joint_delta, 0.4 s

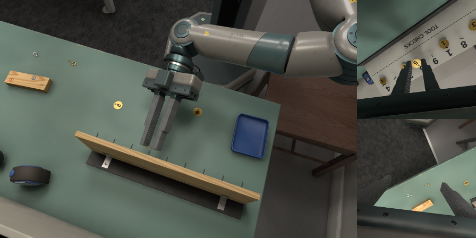R joints 112 5 -93 68 -69 97 -116, 642 49 220, 0 0 -100, 0 100 0, 128. L joints 91 64 -109 123 7 -92 81, 675 496 91, 78 56 -27, -44 80 40, 24. Torso joints 567. Camera 724 662 620, -23 -31 -92, -82 58 1

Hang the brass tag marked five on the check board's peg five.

L500499502489501510497498
